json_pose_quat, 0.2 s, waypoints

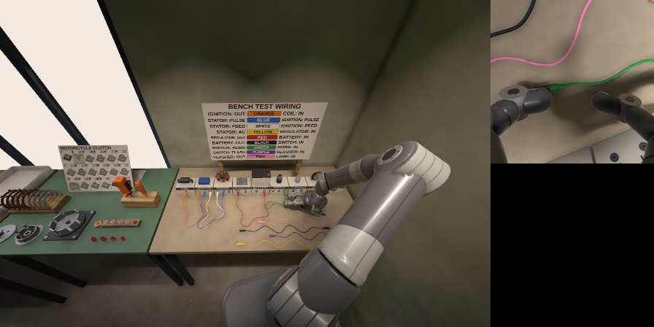R 470 -334 36, 9 3 -100, 68 73 9, 40, tips 0 -33 158, 30 124 157, 0 31 160, -30 125 157. Base. Camera 21 138 906, 71 -17 -68, -23 -97 0
{"arm": {"position": [0.470, -0.334, 0.036], "rotation": [0.036, 0.365, 0.930, 0.032], "gripper": 0.040, "thumb": [0.000, -0.033, 0.158], "index": [0.030, 0.124, 0.157], "middle": [0.000, 0.031, 0.160], "ring": [-0.030, 0.125, 0.157]}, "base": [0.000, 0.000, 0.000]}

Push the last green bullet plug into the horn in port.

{"arm": {"position": [0.463, -0.345, 0.036], "rotation": [0.019, 0.476, 0.879, 0.020], "gripper": 0.041, "index": [0.030, 0.125, 0.157]}}
